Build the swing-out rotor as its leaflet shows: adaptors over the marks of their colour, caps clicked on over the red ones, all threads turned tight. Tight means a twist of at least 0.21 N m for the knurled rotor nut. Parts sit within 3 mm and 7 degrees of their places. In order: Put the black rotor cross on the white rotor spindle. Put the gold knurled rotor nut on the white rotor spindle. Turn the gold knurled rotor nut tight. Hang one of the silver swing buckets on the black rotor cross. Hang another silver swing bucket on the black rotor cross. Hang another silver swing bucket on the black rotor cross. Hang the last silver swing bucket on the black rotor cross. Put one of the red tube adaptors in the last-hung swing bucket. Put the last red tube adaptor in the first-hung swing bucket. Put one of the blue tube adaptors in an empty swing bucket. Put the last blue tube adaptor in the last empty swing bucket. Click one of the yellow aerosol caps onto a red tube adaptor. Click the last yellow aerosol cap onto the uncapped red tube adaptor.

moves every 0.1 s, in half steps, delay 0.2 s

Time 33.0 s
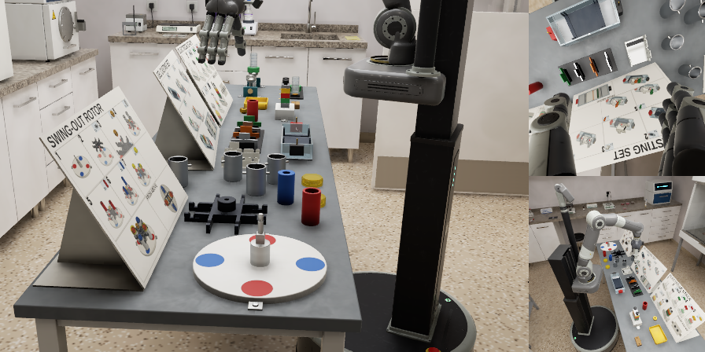C520 R473558663500600500460500408152t500408676i530590678m500590678r470590678e560449691

hold
R500494500
R500482500e500482500
R501466501e500464500
R501454501e500456500
R500448500e503456500
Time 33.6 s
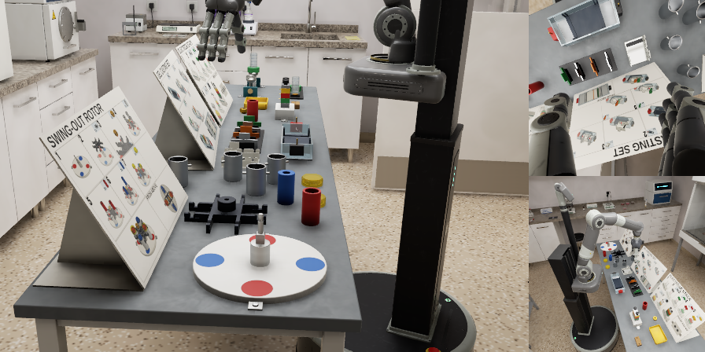C520 R473553663500600500460500408152t500408676i530590678m500590678r470590678e560445691

R500452500e503458500
R500458500e500460500
R500460500e500460500
R500462500e499460499
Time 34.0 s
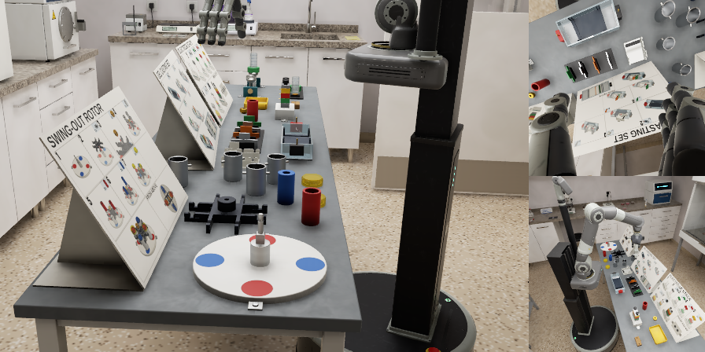C520 R473543663500600500460500408152t500408676i530590678m500590678r470590678e560436691

R500468500e497462500
R500482500e494470503
hold
hold
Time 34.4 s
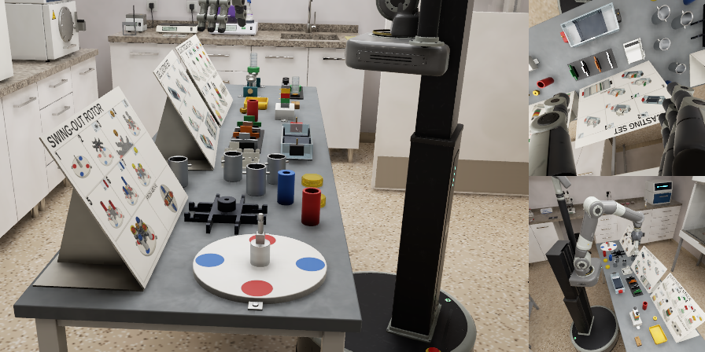C520 R473536663500600500460500408152t500408676i530590678m500590678r470590678e560428691

R500498500
hold
hold
Ri500502499r500502499
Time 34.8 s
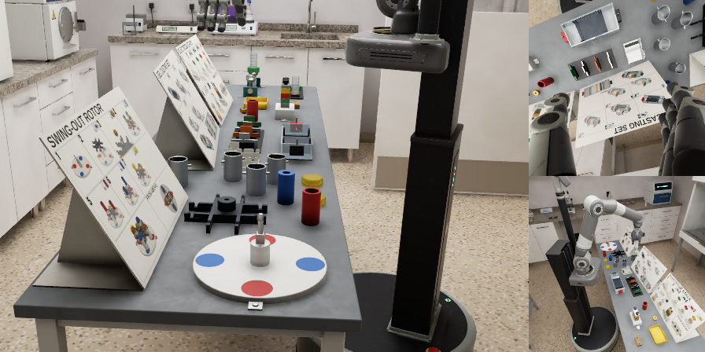C520 R473536663500600500460500408152t500408676i530590678m500590678r470590678e559428691

Ri500511495r500511495
Ri500517491r500517491
Ri500523487r500523487
Ri500521487r500521487
Ri500518487r500518487
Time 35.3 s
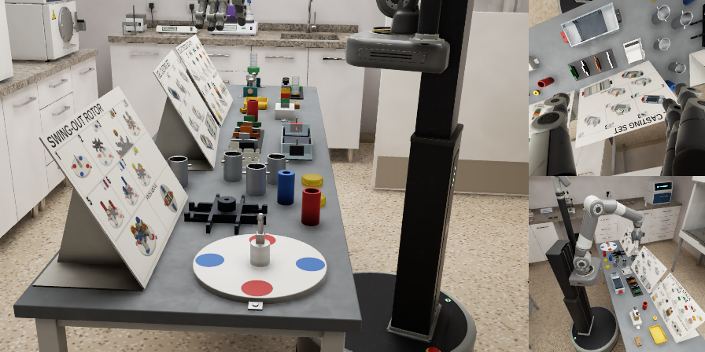C520 R473536663500600500460500408152t500407676i530607670m500590678r470607670e559428691

hold
hold
hold
R502502490t500508500m500492500
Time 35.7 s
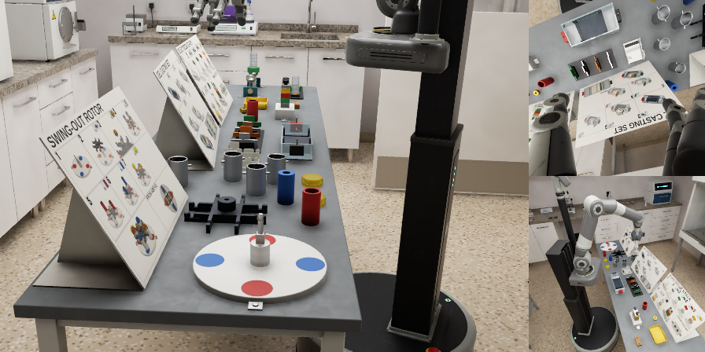C520 R473536663500600500460500408152t500407676i530624657m500590678r470624657e559428691

R502506473t500512500m500488500
R505518449t500511500m500489500
R504532425t500509499m500490499
R506550401t500507499m500489499
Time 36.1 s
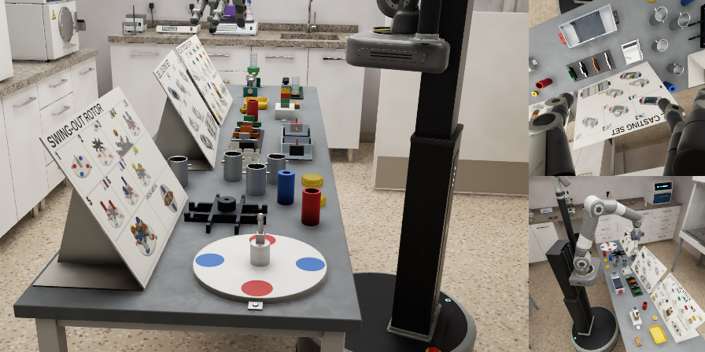C520 R474538657500600500460500408137t500418677i530625657m500578679r470625657e558428690

R508562386t500507500m500489500
R507570379t500507500m500488500
R507572376t500507500m500488500
R509574377t500508500m500488500
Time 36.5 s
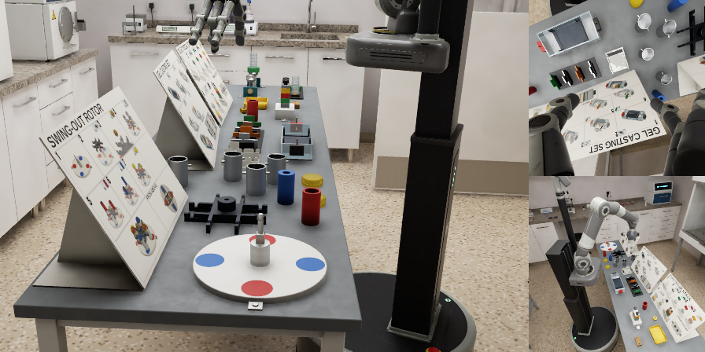C520 R475551633501600501460501409115t500426676i530625657m500565678r470625657e546435682

R509574377t500508499m500488500
R510576376t500509499m500488500
R509576374t500509500m500488500
R507574376t500509500m500488500
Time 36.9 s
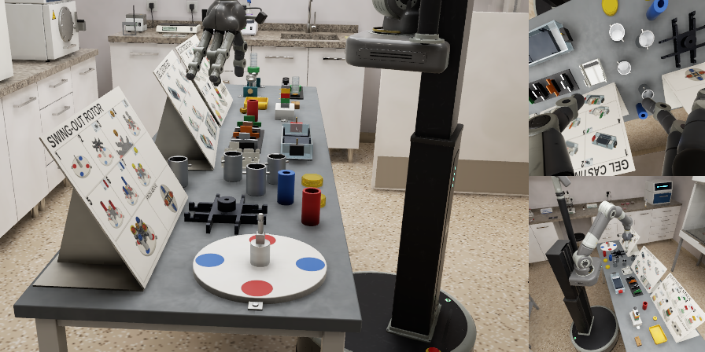C520 R477568606501600501460501409091t500436676i530625657m500550678r470625657e533446667

R507574376t500510500m500495500
R509574377t500510500m500495500
R509574377t500510500
R506574377t500512500m500497500
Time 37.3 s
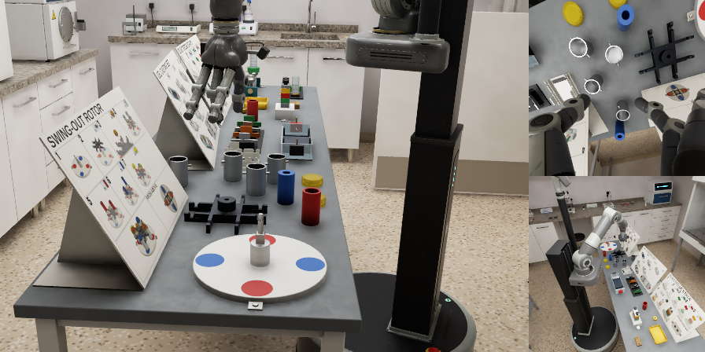C520 R479584578501600501460501409071t500446676i530625657m500540678r470625657e526464648

R507572381t500512500
R506564396t500507499i500499501m500487497r500499501
R504552417t500502500i500500499m500499500r500500499
R502534443t500507499i500499501m500493499r500499501
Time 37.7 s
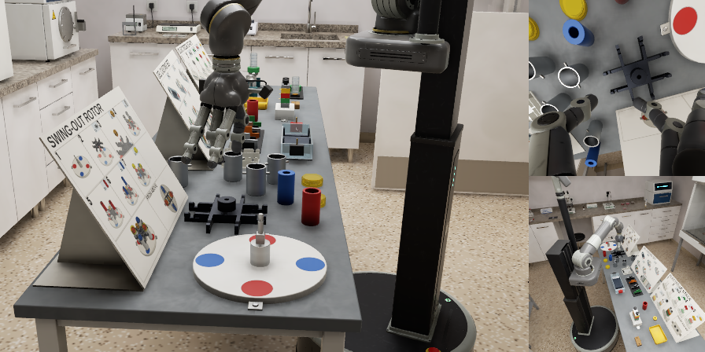C520 R481600553501600501460502408053t500458676i530625657m500535678r470625657e526487628

R500520465t500502500i500502498m500506501r500502498
hold
R499502496i500502498r500502498
Ri500502498r500502498
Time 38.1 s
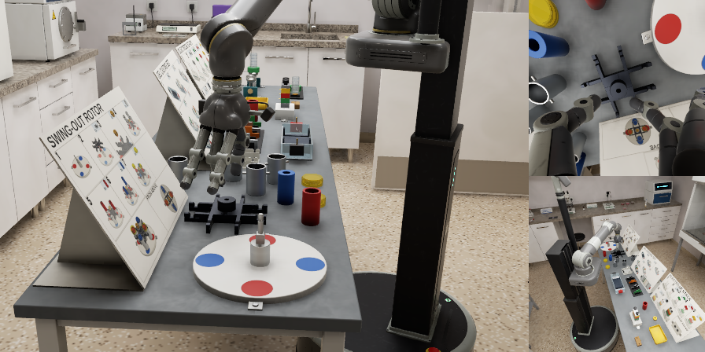C520 R481605544500600501460501408050t500461675i530623659m500535678r470623659e528497621

hold
Ri500503497r500503497
R499504501
R499510501
R500518500
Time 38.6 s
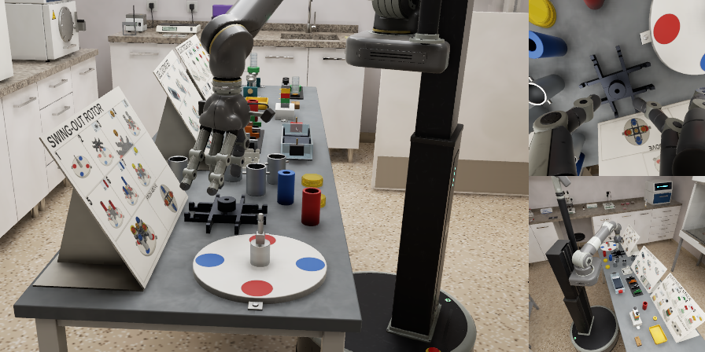C520 R481605544500600500460500408052t500461675i530622659m500537678r470622659e528497622

R501528501
R501538501
R500544500
R500540500
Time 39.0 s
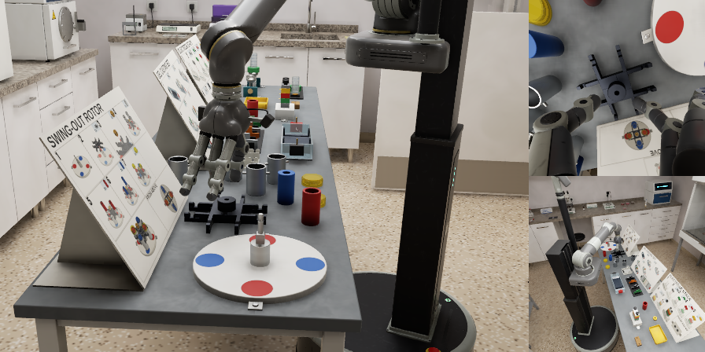C520 R481610544500600500460500408052t500461675i530622659m500537678r470622659e527502621

R499532501t500503500i500503498m500496500r500503497
R499520501t500504500
R500512500t500504500m500496500
Rt500504500m500496500r500503497
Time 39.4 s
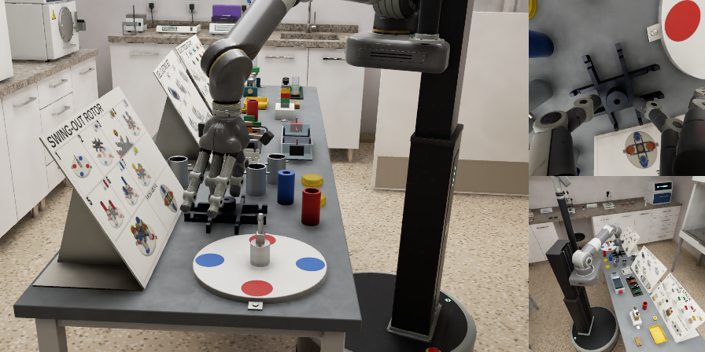C520 R481619544500600500460500408050t500462675i530623658m500535678r470622660e527507620

R501502501t500504500m500496500
Rt500504500m500496500
Rt500504500m500496500
Rt500504500m500496500
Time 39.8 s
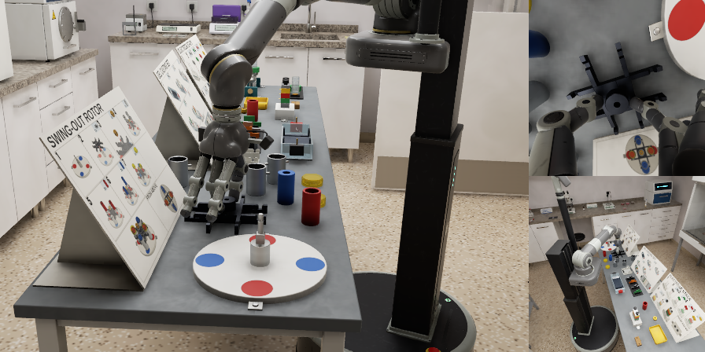C520 R481620544500600500460500408040t500467675i530624657m500530678r470621660e527507620

Rt500504500m500501500
Rt500504500m500501500
Rt500503499m500493498
Rt500515495i500495505m500474491r500501499
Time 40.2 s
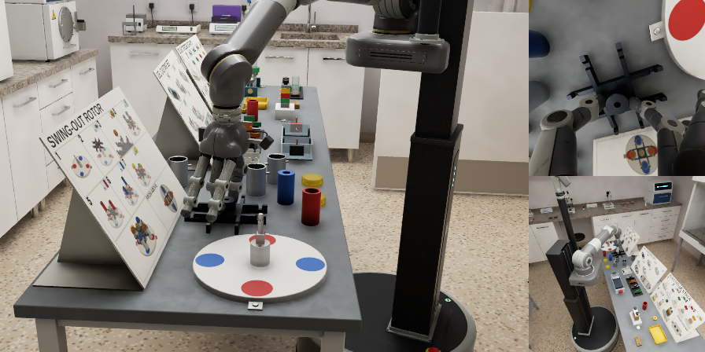C520 R481620544500600500460500408035t500471676i530625657m500530678r470621660e527507620

Rt500526489i500493506m500459481r500497502
Rt500530487i500493506m500455477r500494505
Rt500530487i500490508m500455477r500493505
Ri500494505r500495503
Ri500495503r500496503
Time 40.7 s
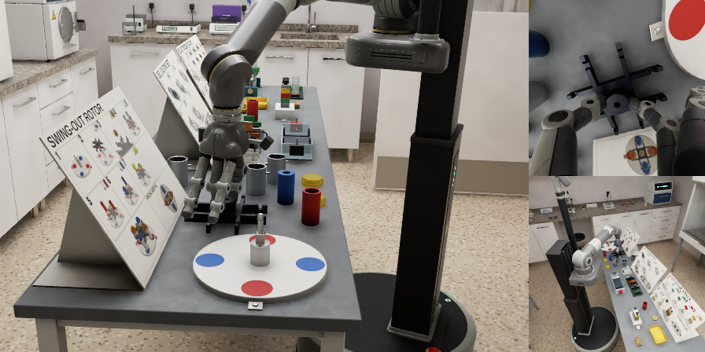C520 R481620544500600500460500408030t500473675i530615665m500526677r470614666e527507620

Ri500497502r500493504
Ri500496502
R500496500i500495503r500496502
Rr500495503
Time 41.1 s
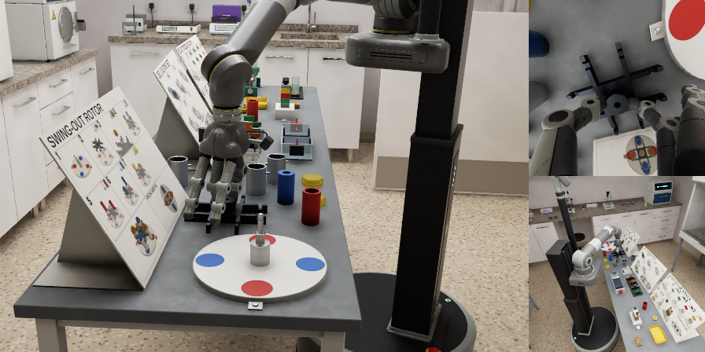C520 R481620544500600500460500408030t500473675i530609669m500526677r470606671e527507620

R501496501i500495503r500494503
hold
hold
R500488500r500497501
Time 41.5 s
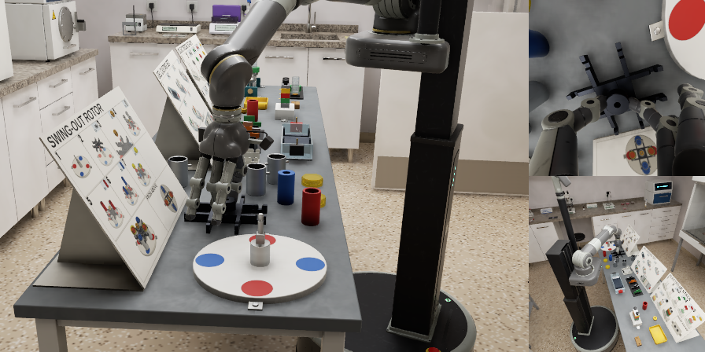C520 R481620544500600500460500408030t500473675i530603673m500526677r470600674e527507620

R499476501
R498456504i500499500r500497501
R497438511500502500500
R489420527500506500500i500499500
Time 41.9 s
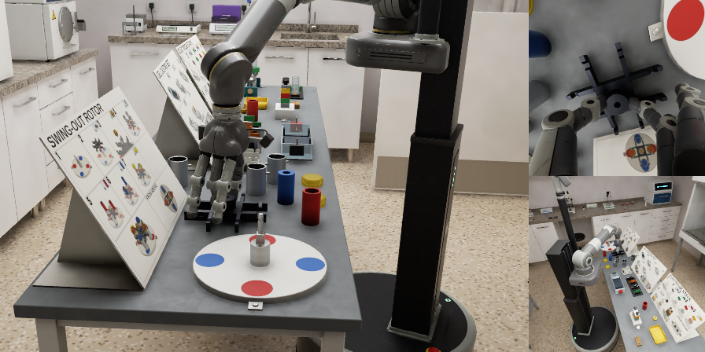C520 R481617544500600500460500408030t500473675i530601674m500526677r470596676e527504621

R480408546500510500500i500497501
R468402571500514500500
R460400592501518499500i500496502
R454400603501520499500
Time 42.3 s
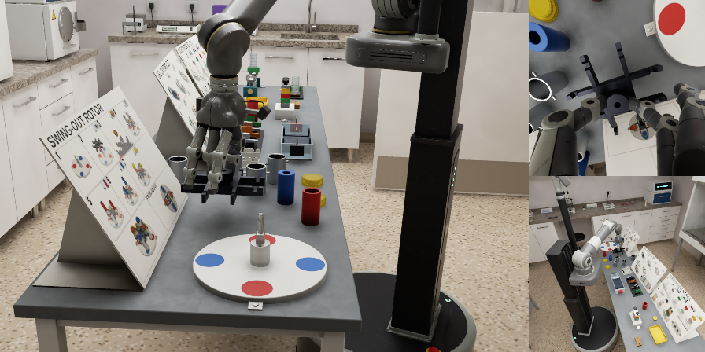C520 R477600551499600499455499411030t500473675i530598675m500526677r470595676e525485629

R451402609501520499500
R449402610501522499500
R448402611501522499500
R451402611501522499500
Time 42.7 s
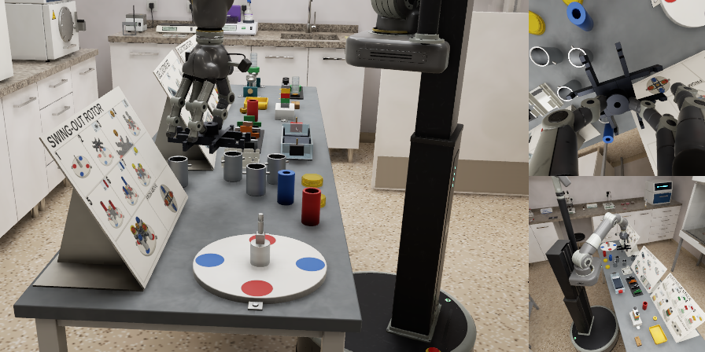C520 R465576577499600499440499420030t500473675i530595676m500526677r470595676e525466646

R451404611501522499500
R448408611501522499500
R448418611501522499500
R449438610501524499500
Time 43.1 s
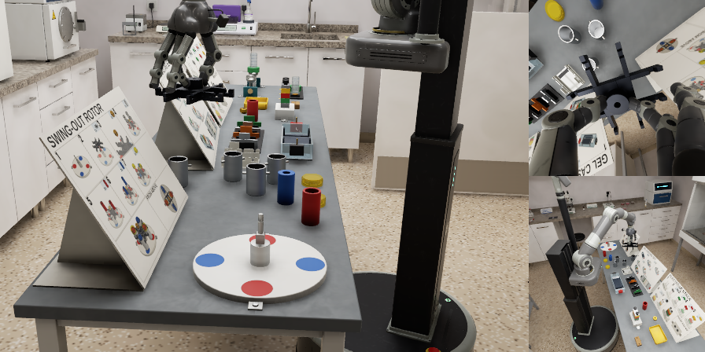C520 R456558598499600499429499429030t500473675i530595676m500526677r470595676e527454660

R451456611501522499500
R451474611501522499500
R449488610501522499500
R448496609500522500500
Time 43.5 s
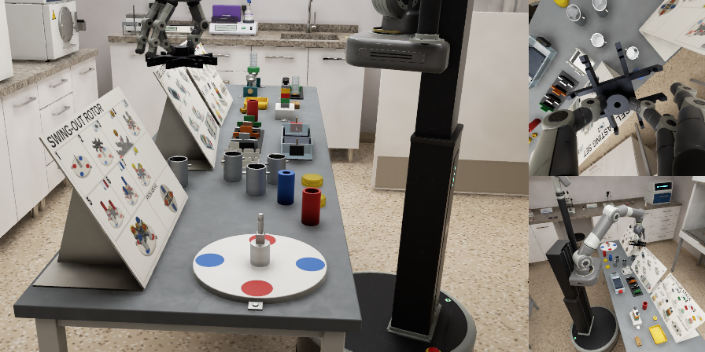C520 R445546622500600500418499443030t500473675i530595676m500526677r470595676e528450671

R449498610500522500500
R452496610500522500500
R452496610501522501500
R451496609501522501500
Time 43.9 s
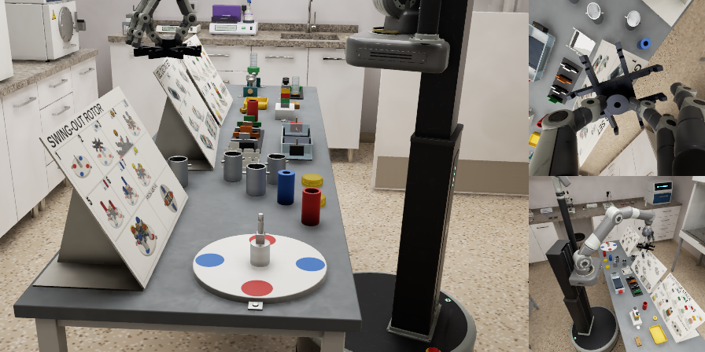C520 R434546646500600500410500457030t500473675i530595676m500526677r470595676e524453679

R451498609500522500500
R450498607500520500500
R452496604501520501500
R460496589501518501500
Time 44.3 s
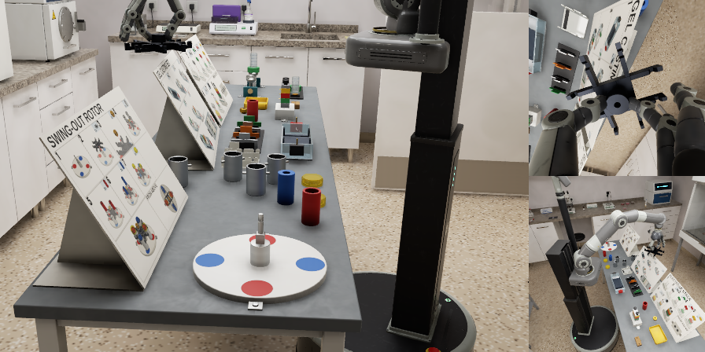C520 R423546671500600499404500473030t500473675i530595676m500526677r470595676e517459687

R469496573501514501500
R478498550501510501500
R486496529500506500500
R495496513
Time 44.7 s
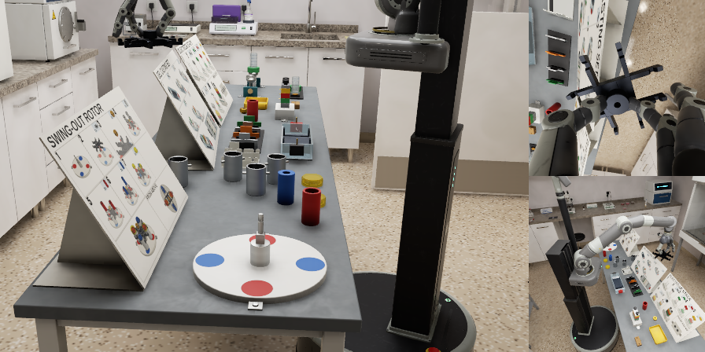C520 R414545689500600500401500485030t500473675i530595676m500526677r470595676e512466693

hold
hold
hold
hold
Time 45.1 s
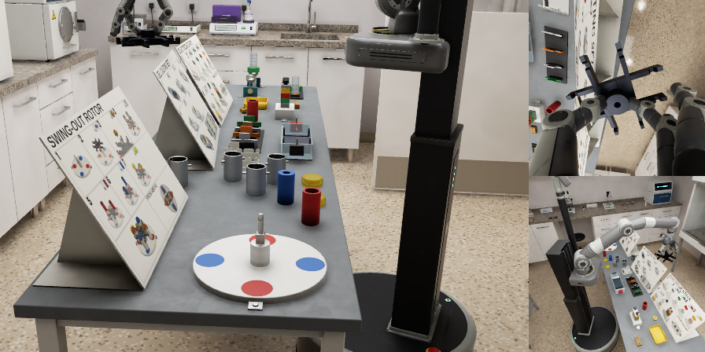C520 R413546692500600500401500487030t500473675i530595676m500526677r470595676e511468693

hold
hold
R501498499
hold
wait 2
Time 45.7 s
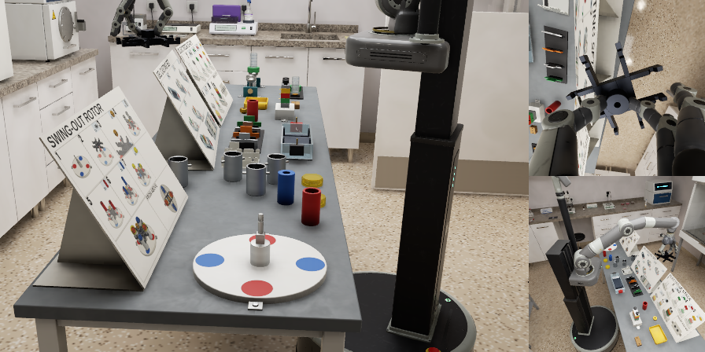C520 R413546691500600500401500487030t500473675i530595676m500526677r470595676e511468693

B497500504
B490500515
B479499530
R506492492 B469499546
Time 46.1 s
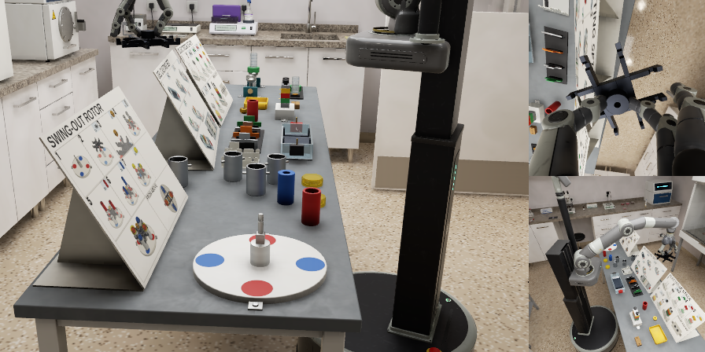C520 R414546688500600500401500485030t500473675i530595676m500526677r470595676e513468691

R506492489 B461498557
R504494496 B456497565
B452497568
B453497566
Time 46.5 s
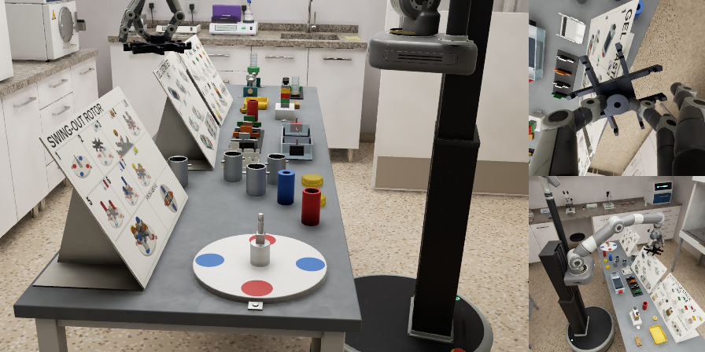C520 R432546649500600500405500469030t500473675i530595676m500526677r470595676e528468669

B456498563
B462498555
B469499544
B479499529
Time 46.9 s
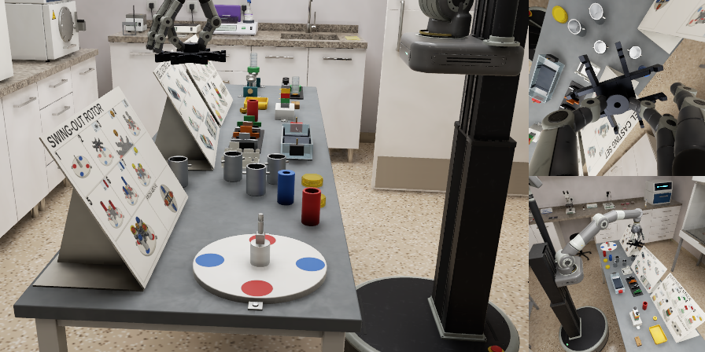C520 R460546610500600500413500451030t500473675i530595676m500526677r470595676e551468648

R496498507 B490500513
R494498508 B500500507
R493500507 B506500512
B509500523
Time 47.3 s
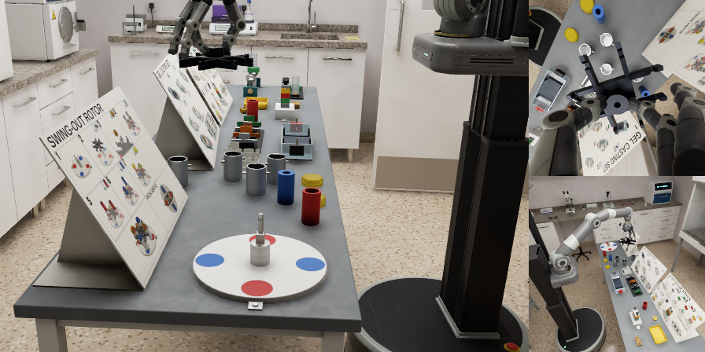C520 R470546600500600500416500446030t500473675i530595676m500526677r470595676e558468643

R504496493 B513500534
B517500543
B520501552
R500498500 B523501560
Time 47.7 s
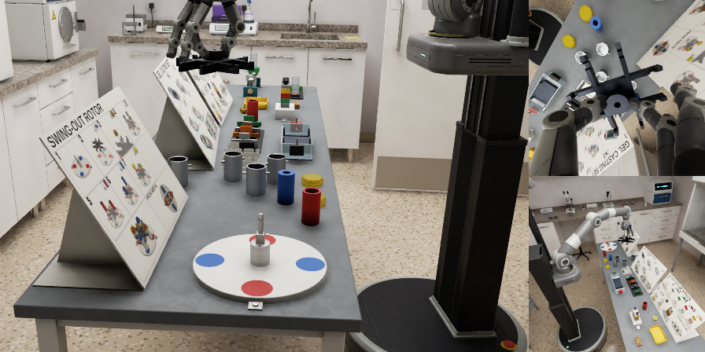C520 R472545582500600500421500439030t500473675i530595676m500526677r470595676e556468634

B525501565
B527502571
B529502576
R501498499 B530502577
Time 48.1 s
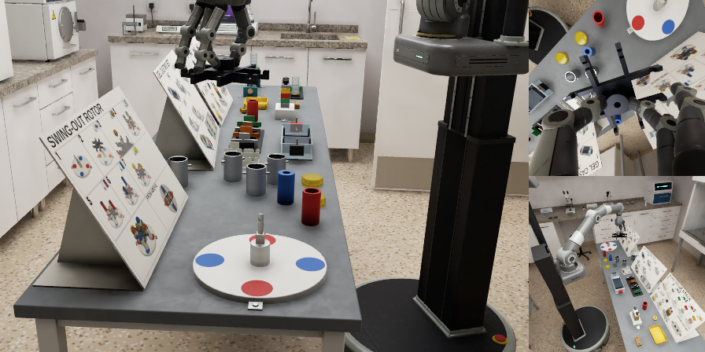C520 R483546548500600500435500424030t500473675i530595676m500526677r470595676e555468615

B530502578
R503496500 B531502579
B530502578
B529502575
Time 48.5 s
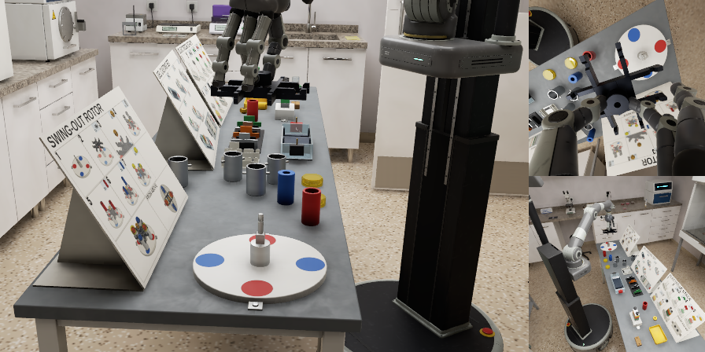C520 R505546510500600500455500411030t500473675i530595676m500526677r470595676e559468592

B527502570
B525502565
B522502558
B519501549
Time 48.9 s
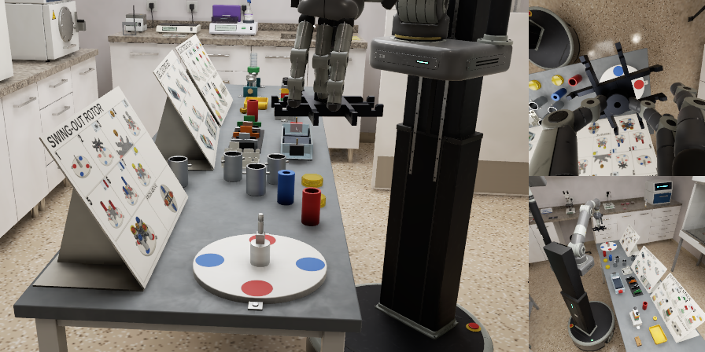C520 R532546480500600500475500403030t500473675i530595676m500526677r470595676e567468573

R497496503 B516501539
B513501531
R497496503 B509501522
B504500511
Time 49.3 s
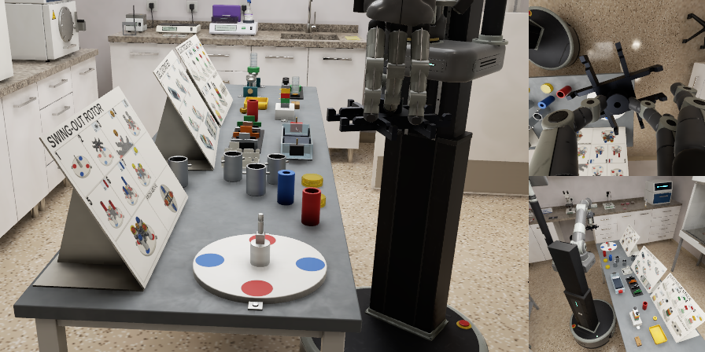C520 R551546466500600500488500401030t500473675i530595676m500526677r470595676e574468562

R497494506
hold
hold
hold
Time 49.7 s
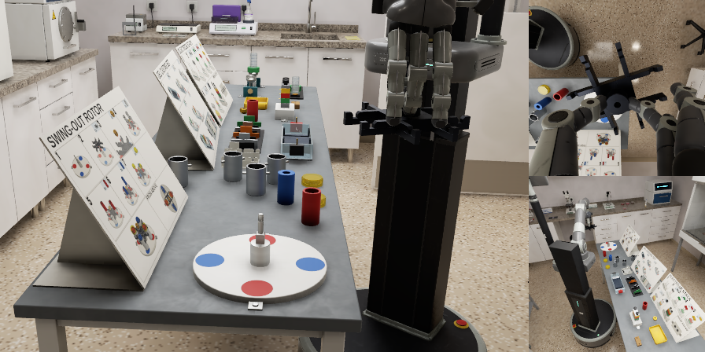C520 R553546465500600500490500401030t500473675i530595676m500526677r470595676e575468561

R493502504500502500500
R481510509
R464524514500504500500
R451538521500508500500
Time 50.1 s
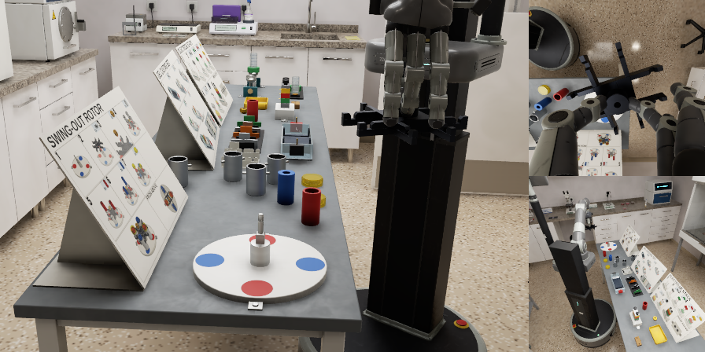C520 R552547466500600500489500401030t500473675i530595676m500526677r470595676e574468561

R433552527500512500500
R421560533500512500500
R414566537500514500500
R415568535497514500500
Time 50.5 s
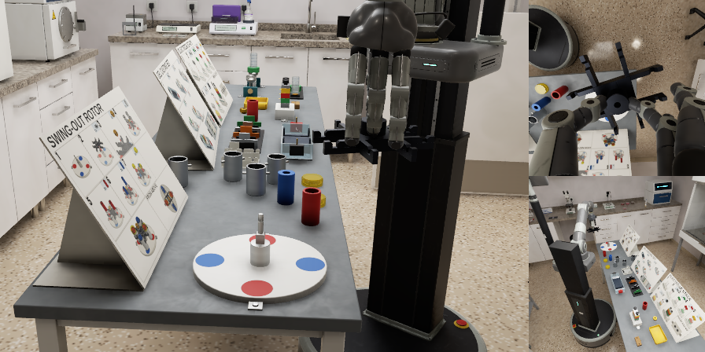C520 R538559471500600501481501402030t500473675i530595676m500526677r470595676e567469563

R415566535499514501500
R415566535500514500500
R414566534500512500500
R417564534499512501500
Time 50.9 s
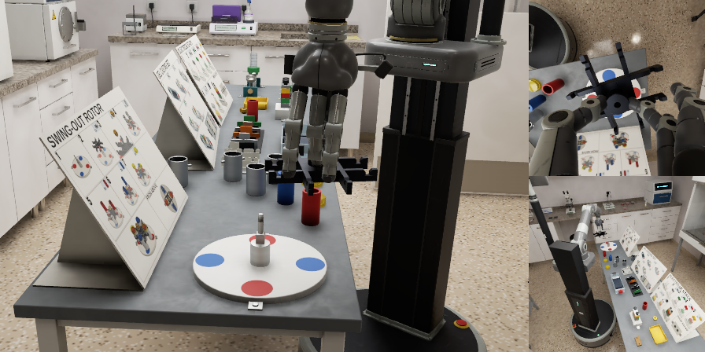C520 R519575479500600500471500404030t500473675i530595676m500526677r470595676e557474564

R430554530499512501500
R444542525499510501500
R463528516500506500500
R478514509500504500500
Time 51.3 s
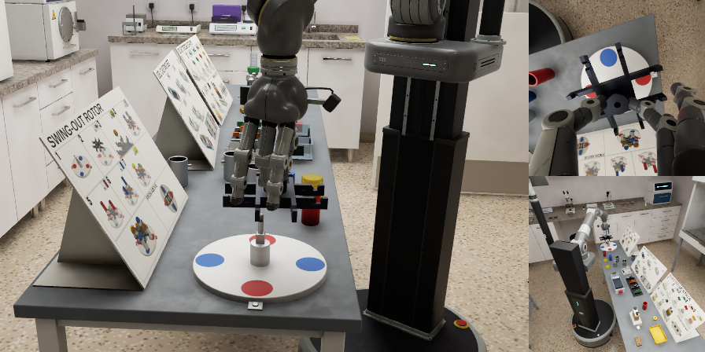C520 R503588485500600500462500407030t500473675i530595676m500526677r470594676e549482565

R493504504
hold
hold
hold
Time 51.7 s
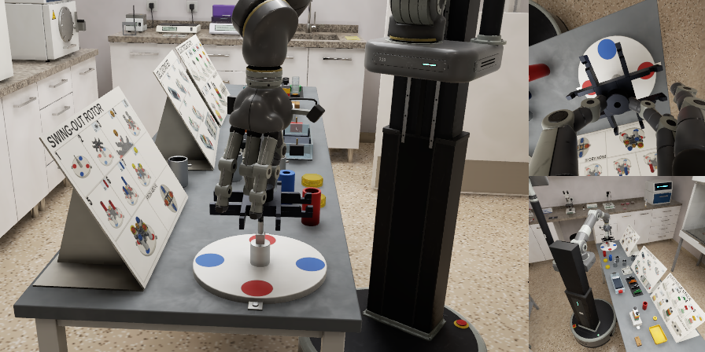C520 R500590486500600500461500408030t500473675i530595676m500526677r470594676e547484565

R499498501
R496500501
R497506503
R499512501
R500512500
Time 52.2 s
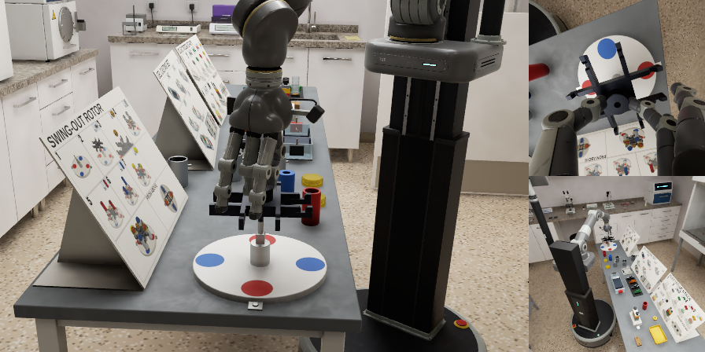C520 R499591486500600500461500408030t500473675i530595676m500526677r470595676e547485565

R500512500
R500516500
R501522501
R501526501
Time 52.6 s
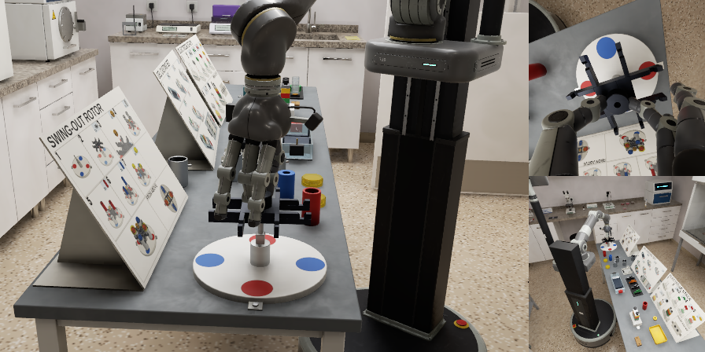C520 R499595487500600500461500408030t500473675i530595676m500526677r470595676e546487564

R501526501
R500520500
R500514500
R500514500
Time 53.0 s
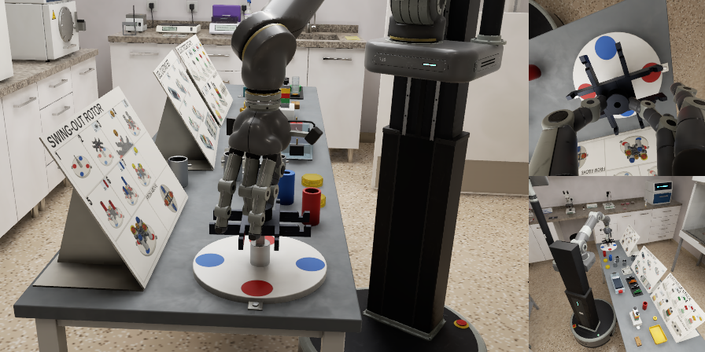C520 R499601487500600500461500408030t500473675i530595676m500526677r470594676e546491563

R501518501
R501518501
R500516500
R500508500
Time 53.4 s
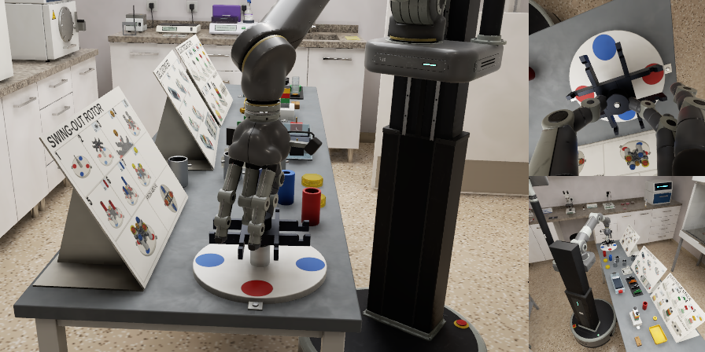C520 R500605487500600500461500408030t500473675i530595676m500526677r470594676e545493563

hold
hold
hold
R501502501t500516495m500476492
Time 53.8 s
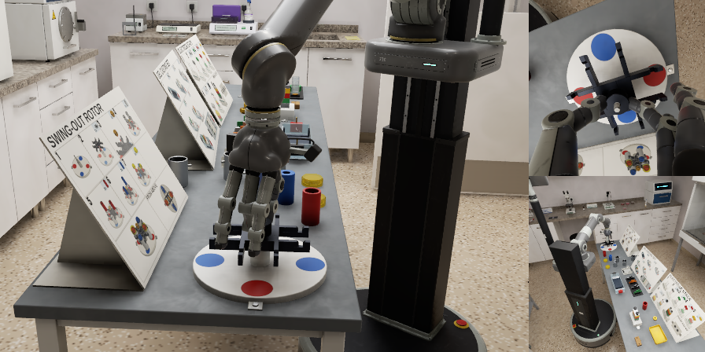C520 R499607487500600500461500408030t500473675i530595676m500526677r470594676e545494563

Rt500499500m500499500
Rt500498500m500501500
Rt500497500m500502500
Rt500497500m500502500
hold
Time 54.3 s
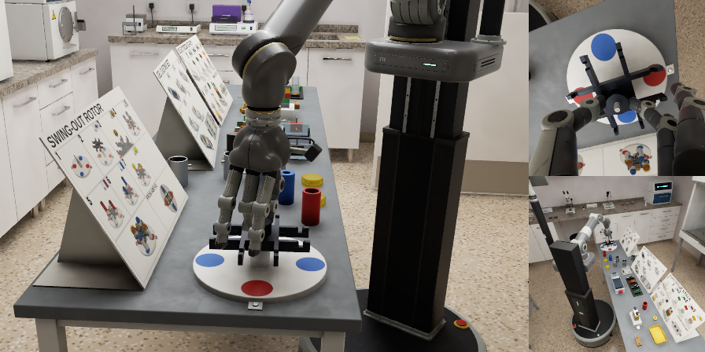C520 R500607487500600500461500408035t500471675i530595676m500529678r470595676e545494563

hold
Rm500501500
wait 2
R499490501
R500478500t500501500
R500458500i500502499r500502499
